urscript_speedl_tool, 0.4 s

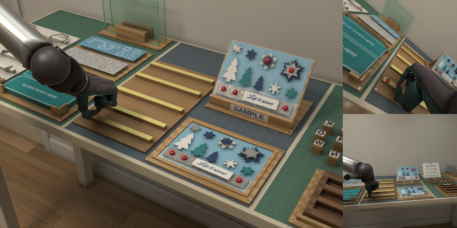R -188 623 880, 3 100 5, 54 -6 84, 1, tips 18 34 106, 19 57 108, 7 44 67, -10 40 59, -21 40 54. Base. Camera 644, -1 58 81, 100 2 0

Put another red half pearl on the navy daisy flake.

speedl(in_tool([-0.175, 0.053, -0.047, 0.00, 0.00, 0.00]), a=5)
rq_move(255)
set_thumb([0.000, 0.000, 0.000])
set_index([0.000, 0.000, 0.000])
set_middle([0.000, 0.000, -0.006])
set_ring([0.000, 0.001, -0.002])
set_little([-0.001, 0.003, -0.006])
set_base([0.000, 0.000, 0.000])
